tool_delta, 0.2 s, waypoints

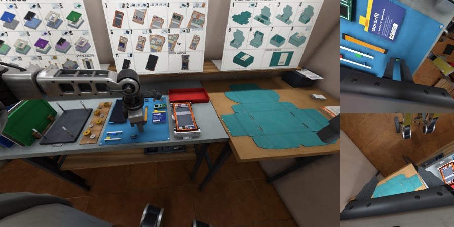R 317 161 98, 0 100 0, -97 0 26, 110. L -122 391 312, 0 100 0, 24 0 -97, 17. Base. Head 15 45. Camera 408, 0 71 71, 100 0 0

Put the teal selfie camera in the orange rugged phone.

R500500500 L500500502 B500500500
